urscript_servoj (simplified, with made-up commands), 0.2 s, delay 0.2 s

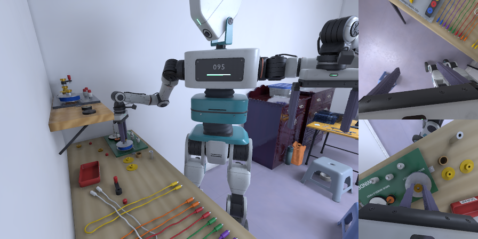R joints -45 25 63 118 52 -105 44, 101 -555 79, 0 0 -100, 97 24 0, 28. L joints 99 72 -79 123 -76 105 -127, 349 311 319, 0 0 -100, 0 -100 0, 128. Torso joints 389. Base. Camera 935 51 515, -91 -27 -32, -28 96 -3
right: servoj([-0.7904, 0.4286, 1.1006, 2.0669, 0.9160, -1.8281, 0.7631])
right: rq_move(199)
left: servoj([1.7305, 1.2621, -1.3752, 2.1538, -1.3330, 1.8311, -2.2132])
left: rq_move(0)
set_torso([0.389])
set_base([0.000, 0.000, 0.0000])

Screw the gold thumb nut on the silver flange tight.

right: servoj([-0.7909, 0.4309, 1.1048, 2.0659, 0.9214, -1.8275, 1.6271])
right: rq_move(216)
set_base([0.000, 0.000, -0.0003])
